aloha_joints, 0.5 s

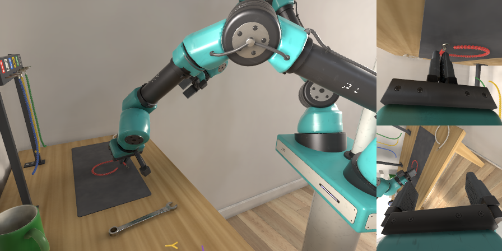R joints 22 14 120 102 16 83, 544 -356 203, 77 19 -60, -24 -79 -56, 94. L joints -17 63 74 25 20 -67, 776 -52 37, 36 -55 -75, 84 54 1, 4. Camera 602 650 397, -7 -94 -34, -100 7 -1
[-0.289, 1.096, 1.285, 0.433, 0.352, -1.162, 0.05, 0.380, 0.252, 2.093, 1.784, 0.273, 1.457, 1.00]

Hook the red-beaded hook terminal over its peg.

[-0.334, 0.960, 1.349, 0.148, 0.361, -1.149, 0.00, 0.380, 0.252, 2.093, 1.785, 0.273, 1.456, 1.00]
